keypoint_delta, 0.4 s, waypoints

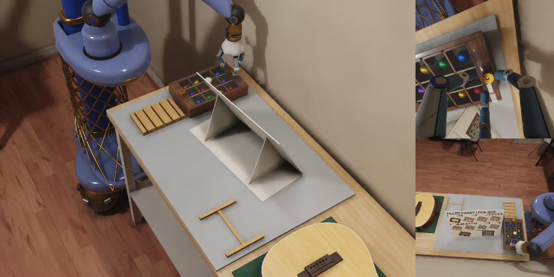R 97 1346 1627, -1 100 0, 96 0 -29, 44, tips 0 -30 146, 25 15 147, -27 15 146. Base. Camera 1441, 0 73 68, 100 0 0

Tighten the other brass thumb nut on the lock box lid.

R438439517483500506515500496t500492500i508505499m493504500 B500500500
